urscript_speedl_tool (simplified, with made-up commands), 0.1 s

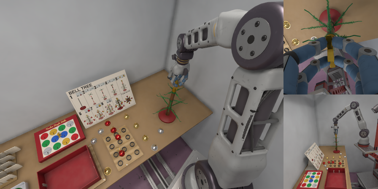R 199 571 551, 0 100 1, 94 0 35, 3, tips 18 -11 146, 18 8 146, -18 11 146, -18 -8 144. Base. Camera 939, 0 78 63, 100 0 0

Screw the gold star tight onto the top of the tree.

speedl(in_tool([0.000, 0.000, 0.000, 0.00, -0.01, 1.19]), a=5)
rq_move(255)
set_thumb([0.000, 0.000, 0.000])
set_index([0.000, 0.000, 0.000])
set_middle([0.000, 0.000, 0.000])
set_ring([0.000, 0.000, 0.000])
set_base([0.000, 0.000, 0.00])
